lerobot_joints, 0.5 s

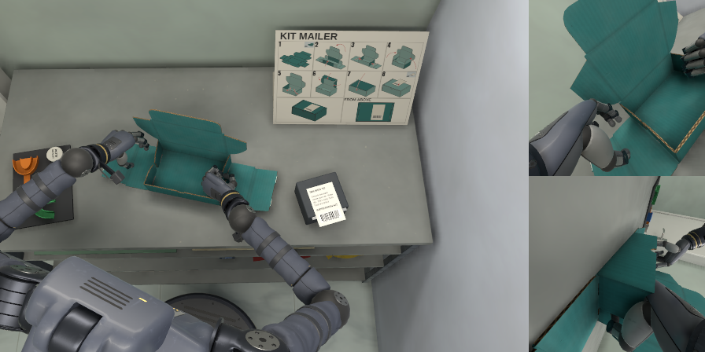R joints 30 27 -65 99 9 -29 -42, 548 12 33, 88 4 -48, -9 99 -8, 0, tips 21 35 106, 19 49 109, 7 45 63, -10 42 56, -22 42 50. L joints 14 54 -28 112 41 -50 24, 518 258 67, 12 -13 -98, -95 26 -15, 48, tips 15 -15 124, 24 -78 126, 6 -78 125, -10 -40 66, -22 -39 60. Torso joints 774. Base. Camera 80 -228 1314, 35 9 -93, 26 -96 1
{"right_j1.pos": 30.4, "right_j2.pos": 27.1, "right_j3.pos": -64.6, "right_j4.pos": 99.0, "right_j5.pos": 8.8, "right_j6.pos": -28.9, "right_j7.pos": -42.2, "right_grip.pos": 0, "right_thumb_x.pos": 20.7, "right_thumb_y.pos": 35.2, "right_thumb_z.pos": 105.8, "right_index_x.pos": 19.4, "right_index_y.pos": 48.8, "right_index_z.pos": 108.5, "right_middle_x.pos": 6.6, "right_middle_y.pos": 45.3, "right_middle_z.pos": 62.6, "right_ring_x.pos": -10.0, "right_ring_y.pos": 42.5, "right_ring_z.pos": 55.7, "right_little_x.pos": -21.9, "right_little_y.pos": 42.0, "right_little_z.pos": 50.5, "left_j1.pos": 13.6, "left_j2.pos": 53.5, "left_j3.pos": -27.7, "left_j4.pos": 112.1, "left_j5.pos": 41.2, "left_j6.pos": -49.7, "left_j7.pos": 24.4, "left_grip.pos": 50, "left_thumb_x.pos": 14.8, "left_thumb_y.pos": -15.1, "left_thumb_z.pos": 124.0, "left_index_x.pos": 24.2, "left_index_y.pos": -78.2, "left_index_z.pos": 125.8, "left_middle_x.pos": 6.2, "left_middle_y.pos": -78.0, "left_middle_z.pos": 125.2, "left_ring_x.pos": -10.2, "left_ring_y.pos": -40.4, "left_ring_z.pos": 66.3, "left_little_x.pos": -21.6, "left_little_y.pos": -39.2, "left_little_z.pos": 59.8, "t1.pos": 773.7, "forward.pos": 0.0, "left.pos": 0.0, "turn_left.pos": 0.0}

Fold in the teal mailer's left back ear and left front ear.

{"right_j1.pos": 28.5, "right_j2.pos": 26.5, "right_j3.pos": -64.0, "right_j4.pos": 97.0, "right_j5.pos": 5.9, "right_j6.pos": -26.0, "right_j7.pos": -42.4, "right_grip.pos": 0, "right_thumb_x.pos": 20.0, "right_thumb_y.pos": 53.3, "right_thumb_z.pos": 94.6, "right_index_x.pos": 24.1, "right_index_y.pos": 29.2, "right_index_z.pos": 90.4, "right_middle_x.pos": 6.6, "right_middle_y.pos": 44.5, "right_middle_z.pos": 62.9, "right_ring_x.pos": -10.3, "right_ring_y.pos": 41.9, "right_ring_z.pos": 56.0, "right_little_x.pos": -21.4, "right_little_y.pos": 41.5, "right_little_z.pos": 50.7, "left_j1.pos": 21.0, "left_j2.pos": 63.6, "left_j3.pos": -32.1, "left_j4.pos": 102.6, "left_j5.pos": 81.9, "left_j6.pos": -42.9, "left_j7.pos": -19.1, "left_grip.pos": 50, "left_thumb_x.pos": 15.0, "left_thumb_y.pos": -15.6, "left_thumb_z.pos": 124.0, "left_index_x.pos": 23.5, "left_index_y.pos": -78.1, "left_index_z.pos": 124.7, "left_middle_x.pos": 6.2, "left_middle_y.pos": -78.7, "left_middle_z.pos": 124.7, "left_ring_x.pos": -10.2, "left_ring_y.pos": -40.4, "left_ring_z.pos": 66.4, "left_little_x.pos": -21.6, "left_little_y.pos": -39.3, "left_little_z.pos": 60.0, "t1.pos": 772.9, "forward.pos": 0.0, "left.pos": 0.0, "turn_left.pos": 0.0}
